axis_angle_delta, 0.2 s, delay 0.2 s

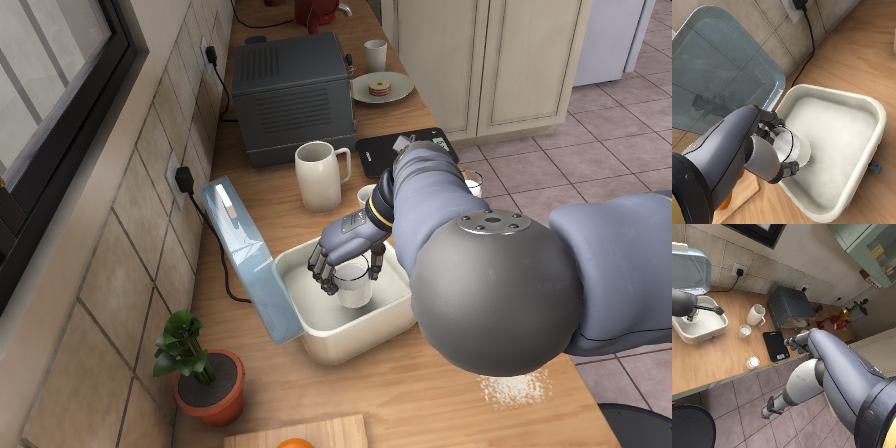R 373 -25 1390, 0 0 -100, 100 0 0, 96, tips 15 -12 123, 21 106 124, 4 106 125, -13 107 122, -28 104 102. L 559 293 1015, 0 0 -100, -83 -56 0, 49, tips 15 -16 124, 22 -79 125, 5 -82 126, -12 -73 122, -28 -74 109. Camera 230 655 1548, 52 -54 -66, -78 -61 -11

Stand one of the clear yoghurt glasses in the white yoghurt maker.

right position: -0.1 0.0 0.0
left position: 0.0 0.0 -2.6; rotation: -0.09 -0.88 0.47 0.2; gripper: 3.4; thumb: 0.3 -3.8 -1.1; index: -0.1 2.4 -0.5; middle: 0.0 1.5 -0.4; ring: 0.0 0.0 0.0; little: 0.0 0.0 0.0
